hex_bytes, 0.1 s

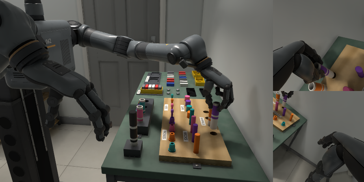R -123 199 363, 0 100 0, 99 0 -17, 96, tips 17 -13 122, 29 106 123, 6 107 125, -18 107 121. L 268 302 654, 0 100 -1, -84 0 54, 14, tips 16 -30 123, 25 -60 125, 6 -62 124, -13 -40 63. Base. Camera 412, -1 34 94, 100 3 0

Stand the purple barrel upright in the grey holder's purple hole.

8008008008008008000008008008008008008008008008008008008007F388E73E800800873FFF800800800800800800800800800800800800800800800
